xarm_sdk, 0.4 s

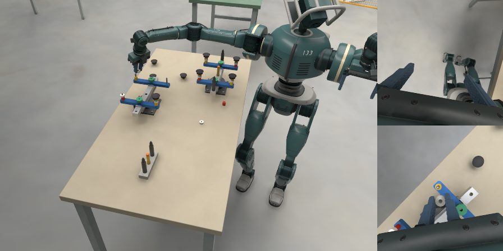R 378 -734 176, -8 -26 -96, -96 28 0, 21. L 289 300 344, 0 0 -100, 0 -100 0, 110. Base. Camera 1501 198 1065, -65 -36 -67, -49 87 1
right.set_servo_cartesian([378.1, -734.0, 176.1, -180.0, -15.8, -106.5])
right.set_gripper_position(161)
left.set_servo_cartesian([289.0, 300.0, 343.6, 180.0, 0.0, 0.0])
left.set_gripper_position(850)
base.move(0.0, 0.0, 0.0)

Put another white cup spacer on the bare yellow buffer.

right.set_servo_cartesian([372.6, -760.2, 160.5, -179.7, -14.7, -106.6])
right.set_gripper_position(0)
left.set_servo_cartesian([289.1, 299.9, 343.6, 180.0, 0.0, 0.0])
